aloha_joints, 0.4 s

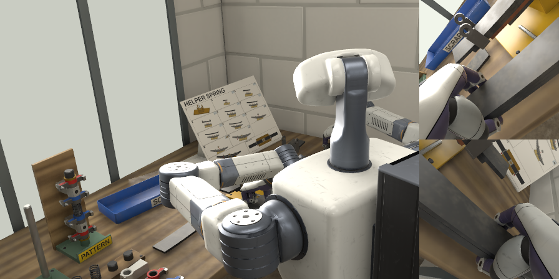R joints 55 64 -46 64 76 -53 -30, 644 -584 847, 9 -24 -97, 95 30 2, 21, tips 16 27 123, 22 66 125, 7 61 124, -10 43 56, -22 42 51. L joints 85 -3 -96 93 50 -103 104, 496 -103 847, -2 14 -99, -98 -20 -1, 22, tips 17 -27 123, 24 -68 125, 4 -60 124, -10 -43 56, -22 -42 51. Torso joints 609. Base. Camera -497 611 1598, 80 -46 -38, -53 -84 -9
[1.484, -0.060, -1.681, 1.619, 0.880, -1.790, 1.811, 0.23, 0.017, -0.027, 0.123, 0.024, -0.068, 0.125, 0.004, -0.060, 0.124, -0.010, -0.043, 0.056, -0.022, -0.042, 0.051, 0.955, 1.118, -0.798, 1.116, 1.328, -0.932, -0.526, 0.22, 0.016, 0.027, 0.123, 0.022, 0.066, 0.125, 0.007, 0.061, 0.124, -0.010, 0.043, 0.056, -0.022, 0.042, 0.051, 0.609, 0.000, 0.000, 0.000]

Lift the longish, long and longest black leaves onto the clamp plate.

[1.418, -0.052, -1.663, 1.635, 0.797, -1.809, 1.812, 0.07, 0.020, -0.064, 0.107, 0.021, -0.046, 0.118, 0.005, -0.043, 0.115, -0.010, -0.043, 0.056, -0.021, -0.042, 0.051, 0.910, 1.131, -0.797, 1.145, 1.328, -0.887, -0.507, 0.07, 0.020, 0.065, 0.106, 0.020, 0.044, 0.117, 0.005, 0.044, 0.116, -0.010, 0.043, 0.056, -0.021, 0.042, 0.051, 0.610, 0.000, 0.000, 0.000]
